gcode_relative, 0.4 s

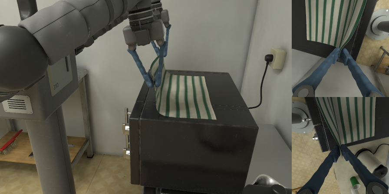R 481 -189 1216, 21 0 -98, 98 1 21, 2. L 479 128 1216, 21 0 -98, -98 -1 -21, 2. Camera 540 -801 1455, -12 90 -42, 99 14 1

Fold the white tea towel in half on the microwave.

T1 G91 G1 X84.8 Y-0.4 Z-5.2 A-0.3 B9.7 C0.3 S0.0
T2 G91 G1 X83.0 Y4.5 Z-4.5 A0.1 B9.5 C0.2 S0.0
